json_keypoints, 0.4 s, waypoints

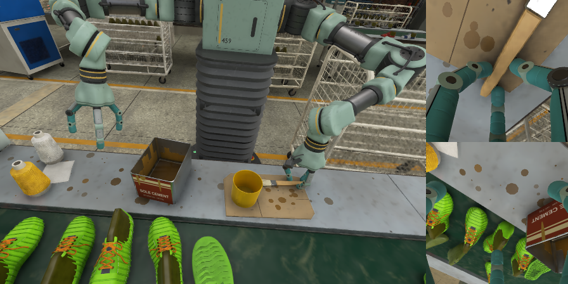R 501 -385 169, 25 -11 -96, -8 99 -13, 123, tips 0 -69 147, 60 34 147, -60 35 147. L 471 252 21, 7 0 -100, -43 -90 -3, 28, tips 0 25 147, 13 -7 149, -23 -12 147. Camera 924 -24 541, -76 -4 -65, -10 99 6
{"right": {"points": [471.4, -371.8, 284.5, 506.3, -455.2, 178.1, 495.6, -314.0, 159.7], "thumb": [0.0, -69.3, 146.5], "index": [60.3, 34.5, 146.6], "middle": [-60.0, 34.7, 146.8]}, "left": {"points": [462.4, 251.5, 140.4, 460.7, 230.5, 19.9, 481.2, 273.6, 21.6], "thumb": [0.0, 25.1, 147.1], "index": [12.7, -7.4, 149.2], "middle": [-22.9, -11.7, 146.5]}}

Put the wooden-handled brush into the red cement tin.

{"right": {"points": [471.3, -371.8, 284.5, 506.2, -455.2, 178.1, 495.5, -314.2, 159.7], "thumb": [0.0, -70.0, 146.5], "index": [60.1, 34.5, 146.7], "middle": [-60.8, 34.4, 146.7]}, "left": {"points": [462.2, 250.2, 157.2, 464.0, 235.6, 37.0, 478.0, 265.2, 38.1], "thumb": [0.0, 24.6, 147.0], "index": [7.3, -4.3, 147.1], "middle": [-21.5, -13.0, 146.6]}}
